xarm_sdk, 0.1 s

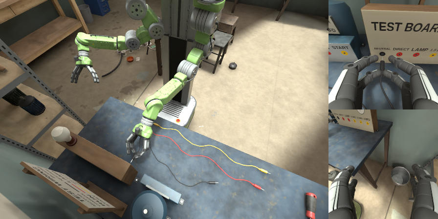R 470 -415 900, 71 33 -62, 42 -91 0, 126, tips 18 -74 147, 18 74 147, -18 74 147, -18 -74 147. L 724 120 876, 87 0 -49, 0 -100 0, 22, tips 18 19 147, 18 -19 146, -18 -11 144, -18 7 143. Base. Camera 844 367 1594, -48 -27 -84, -44 89 -3
right.set_servo_cartesian([470.1, -415.2, 899.8, -179.7, -51.7, 24.8])
right.set_gripper_position(850)
right.move_thumb(18.4, -73.9, 146.6)
right.move_index(18.4, 73.7, 146.7)
right.move_middle(-18.4, 73.7, 146.7)
right.move_ring(-18.4, -73.7, 146.7)
left.set_servo_cartesian([723.7, 119.6, 876.4, 180.0, -60.8, 0.0])
left.set_gripper_position(146)
left.move_thumb(18.4, 18.9, 146.6)
left.move_index(18.4, -18.9, 146.3)
left.move_middle(-18.4, -11.2, 143.5)
left.move_ring(-18.4, 6.8, 142.8)
base.move(0.0, 0.0, 0.0)

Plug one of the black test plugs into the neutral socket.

right.set_servo_cartesian([469.7, -415.3, 900.0, -179.7, -51.8, 24.8])
right.move_thumb(18.4, -73.8, 146.7)
right.move_index(18.4, 73.6, 146.7)
right.move_middle(-18.4, 73.6, 146.7)
right.move_ring(-18.4, -73.6, 146.7)
left.set_servo_cartesian([723.0, 120.3, 876.0, 180.1, -60.7, -0.2])
left.set_gripper_position(145)
left.move_thumb(18.4, 18.8, 146.6)
left.move_index(18.4, -18.5, 146.3)
left.move_middle(-18.4, 5.6, 135.2)
left.move_ring(-18.4, -9.6, 133.0)
base.move(0.2, -0.1, 0.0)
